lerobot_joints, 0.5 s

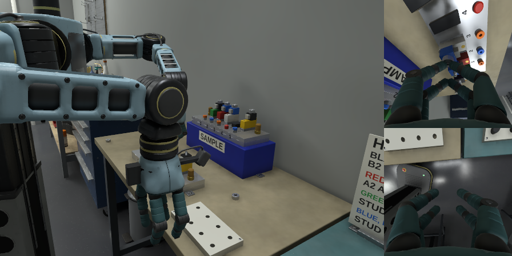R joints 93 108 -105 133 -99 82 -81, 296 -404 991, 0 0 -100, 27 -96 0, 32, tips 19 -24 131, 19 24 131, -19 24 131, -19 -24 131. L joints 94 20 -110 107 -94 93 -95, 385 102 972, 1 37 -93, -100 4 0, 3, tips 19 10 128, 19 -10 129, -19 -5 127, -19 6 127. Torso joints 780. Base. Camera 264 -788 1288, 20 93 -30, 98 -21 2
{"right_j1.pos": 93.5, "right_j2.pos": 108.3, "right_j3.pos": -105.1, "right_j4.pos": 132.5, "right_j5.pos": -98.9, "right_j6.pos": 82.0, "right_j7.pos": -80.9, "right_grip.pos": 28, "right_thumb_x.pos": 19.0, "right_thumb_y.pos": -23.9, "right_thumb_z.pos": 130.7, "right_index_x.pos": 18.6, "right_index_y.pos": 24.0, "right_index_z.pos": 131.2, "right_middle_x.pos": -18.6, "right_middle_y.pos": 23.9, "right_middle_z.pos": 130.7, "right_ring_x.pos": -18.6, "right_ring_y.pos": -23.9, "right_ring_z.pos": 130.8, "left_j1.pos": 93.7, "left_j2.pos": 20.3, "left_j3.pos": -110.0, "left_j4.pos": 107.1, "left_j5.pos": -94.3, "left_j6.pos": 92.7, "left_j7.pos": -95.4, "left_grip.pos": 3, "left_thumb_x.pos": 18.7, "left_thumb_y.pos": 9.6, "left_thumb_z.pos": 128.1, "left_index_x.pos": 18.6, "left_index_y.pos": -9.8, "left_index_z.pos": 128.7, "left_middle_x.pos": -18.6, "left_middle_y.pos": -4.5, "left_middle_z.pos": 127.0, "left_ring_x.pos": -18.6, "left_ring_y.pos": 5.7, "left_ring_z.pos": 127.0, "t1.pos": 780.4, "forward.pos": 0.0, "left.pos": 0.0, "turn_left.pos": 0.0}

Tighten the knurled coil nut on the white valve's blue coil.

{"right_j1.pos": 93.5, "right_j2.pos": 108.1, "right_j3.pos": -105.0, "right_j4.pos": 132.4, "right_j5.pos": -98.8, "right_j6.pos": 82.0, "right_j7.pos": -80.9, "right_grip.pos": 28, "right_thumb_x.pos": 19.0, "right_thumb_y.pos": -24.0, "right_thumb_z.pos": 130.6, "right_index_x.pos": 18.6, "right_index_y.pos": 23.6, "right_index_z.pos": 131.1, "right_middle_x.pos": -18.6, "right_middle_y.pos": 23.5, "right_middle_z.pos": 130.6, "right_ring_x.pos": -18.6, "right_ring_y.pos": -24.0, "right_ring_z.pos": 130.8, "left_j1.pos": 96.6, "left_j2.pos": 22.1, "left_j3.pos": -113.7, "left_j4.pos": 115.7, "left_j5.pos": -104.9, "left_j6.pos": 87.1, "left_j7.pos": -119.3, "left_grip.pos": 0, "left_thumb_x.pos": 18.7, "left_thumb_y.pos": -5.0, "left_thumb_z.pos": 121.1, "left_index_x.pos": 18.6, "left_index_y.pos": 14.2, "left_index_z.pos": 114.7, "left_middle_x.pos": -18.6, "left_middle_y.pos": 14.0, "left_middle_z.pos": 115.4, "left_ring_x.pos": -18.6, "left_ring_y.pos": -13.3, "left_ring_z.pos": 115.9, "t1.pos": 780.0, "forward.pos": 0.0, "left.pos": 0.0, "turn_left.pos": 0.0}
